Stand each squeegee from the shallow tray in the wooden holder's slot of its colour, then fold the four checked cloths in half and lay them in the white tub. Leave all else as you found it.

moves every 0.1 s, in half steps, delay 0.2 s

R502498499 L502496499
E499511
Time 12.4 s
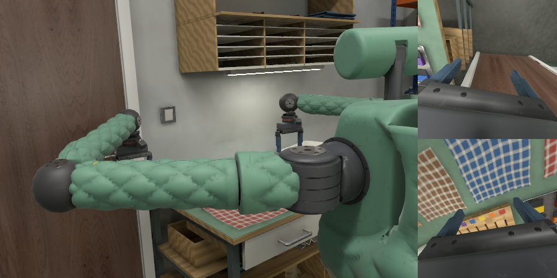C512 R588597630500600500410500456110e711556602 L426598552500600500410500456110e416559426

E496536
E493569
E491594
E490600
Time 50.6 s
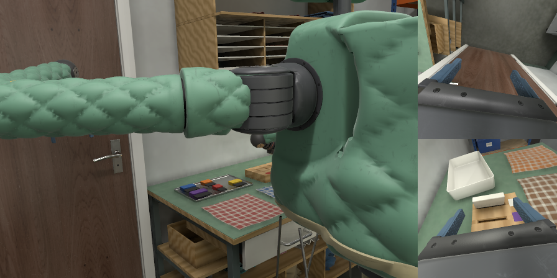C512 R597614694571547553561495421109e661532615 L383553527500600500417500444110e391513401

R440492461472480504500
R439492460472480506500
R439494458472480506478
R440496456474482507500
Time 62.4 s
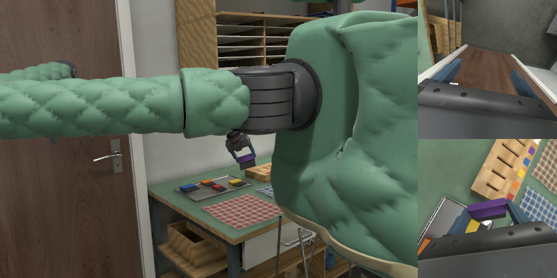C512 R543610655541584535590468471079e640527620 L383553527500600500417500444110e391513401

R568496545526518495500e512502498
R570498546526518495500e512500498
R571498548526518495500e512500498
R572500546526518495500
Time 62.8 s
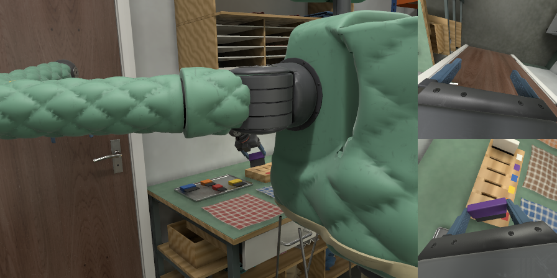C512 R557610665550575544584472453079e647527619 L383552527500600500417500444110e391513401

R571500548526518493500
R572502546528518494500
R570502546526518495500
R570504546525518497500
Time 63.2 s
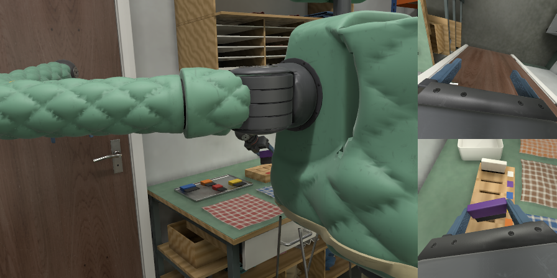C512 R569611674557565550577478440079e653526618 L383553527500600500417500444110e391513401

R563504543523516496500e498510499
R558504539521514496500e488510502
R553502534517512496500
R547504528514510497500
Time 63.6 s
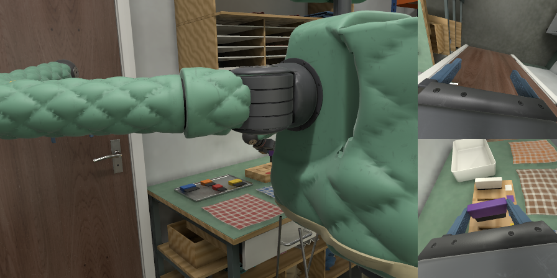C512 R583612684566554552568488427079e657528617 L383552527500600500417500444110e391513401

R540504525514510497500
R535504521513508499500
R527502518509506499500
R523500514507504499500
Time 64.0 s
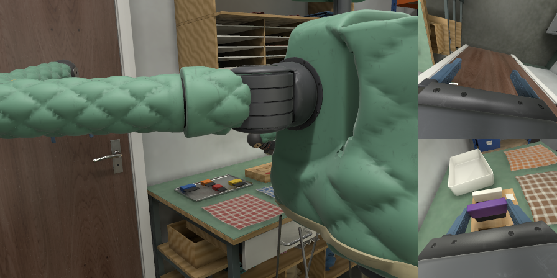C512 R594613691572546552560496420079e658530616 L383553527500600500417500444110e391513401

R514498508505504498500
R511498505
hold
R504498500502500501500
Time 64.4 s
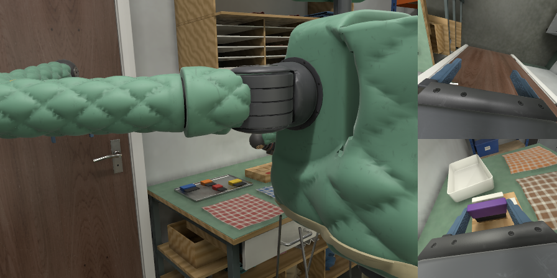C512 R597614694574542552558499418079e659531616 L383552527500600500417500444110e391513401

hold
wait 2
R501498498
R502500496
hold
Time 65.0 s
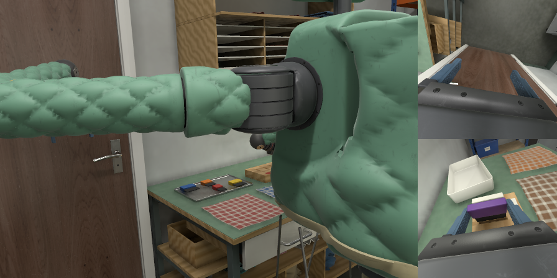C512 R598614694574542552558500418079e659531616 L383552527500600500417500444110e391513401

R503500497
R503500499
R501502498
R501504498
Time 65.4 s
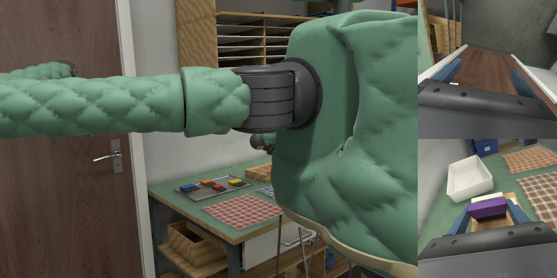C512 R598615694574542552558500418079e659531616 L383552527500600500417500444110e391513401

R503504499
R503504499
R501504498
R501504498
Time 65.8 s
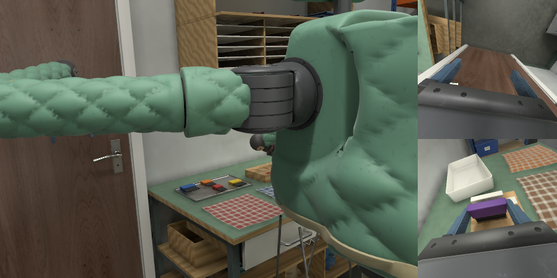C512 R598616694574542552558500418079e659532616 L383553527500600500417500444110e391513401

R503502499
R503504499
R503506499
R501506498
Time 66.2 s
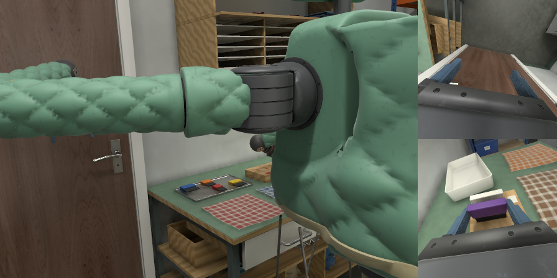C512 R598617694574542552558500418079e658532616 L383553527500600500417500444110e391513401

R501506498
R501506498
R503506499
R503506499e476504505
